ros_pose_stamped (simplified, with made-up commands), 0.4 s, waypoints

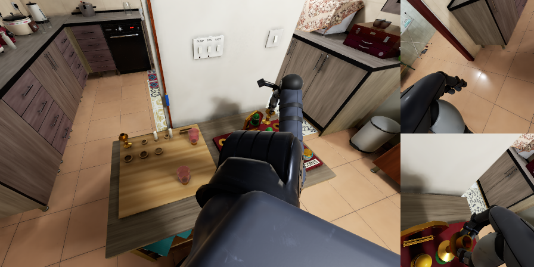R 79 -787 225, 1 1 -100, 11 -99 -1, 18, tips 14 31 123, 23 64 125, 6 64 125, -10 43 56, -22 42 50. L 400 340 297, 0 0 -100, -98 -20 0, 96, tips 15 12 123, 21 -106 124, 4 -106 125, -13 -107 122, -28 -104 102. Base. Head -61 47. Camera 88 -71 725, 33 -60 -73, -88 -48 0
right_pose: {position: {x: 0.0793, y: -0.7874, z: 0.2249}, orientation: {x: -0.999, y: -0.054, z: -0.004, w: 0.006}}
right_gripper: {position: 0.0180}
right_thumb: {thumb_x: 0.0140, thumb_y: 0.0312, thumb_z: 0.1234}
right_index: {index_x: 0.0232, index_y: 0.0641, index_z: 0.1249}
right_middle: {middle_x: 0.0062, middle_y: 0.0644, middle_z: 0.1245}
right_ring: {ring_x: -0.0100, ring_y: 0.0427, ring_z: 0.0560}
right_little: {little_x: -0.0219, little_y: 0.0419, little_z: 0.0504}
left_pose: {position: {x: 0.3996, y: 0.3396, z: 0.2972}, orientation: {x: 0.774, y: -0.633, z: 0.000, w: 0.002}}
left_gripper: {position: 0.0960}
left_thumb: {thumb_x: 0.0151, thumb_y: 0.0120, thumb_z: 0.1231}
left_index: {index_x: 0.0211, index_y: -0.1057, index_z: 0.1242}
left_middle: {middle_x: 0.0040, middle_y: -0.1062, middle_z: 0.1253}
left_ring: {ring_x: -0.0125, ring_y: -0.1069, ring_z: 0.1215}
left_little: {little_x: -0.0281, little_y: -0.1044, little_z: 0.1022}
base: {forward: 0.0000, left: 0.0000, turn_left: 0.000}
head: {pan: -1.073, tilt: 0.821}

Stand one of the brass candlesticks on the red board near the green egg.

right_pose: {position: {x: 0.0162, y: -0.9070, z: 0.1730}, orientation: {x: -0.998, y: 0.070, z: 0.002, w: 0.000}}
right_gripper: {position: 0.0033}
right_thumb: {thumb_x: 0.0151, thumb_y: 0.0444, thumb_z: 0.1194}
right_index: {index_x: 0.0226, index_y: 0.0562, index_z: 0.1229}
right_middle: {middle_x: 0.0059, middle_y: 0.0582, middle_z: 0.1221}
right_ring: {ring_x: -0.0101, ring_y: 0.0429, ring_z: 0.0559}
right_little: {little_x: -0.0216, little_y: 0.0420, little_z: 0.0503}
left_pose: {position: {x: 0.3996, y: 0.3399, z: 0.2971}, orientation: {x: 0.774, y: -0.633, z: 0.000, w: 0.001}}
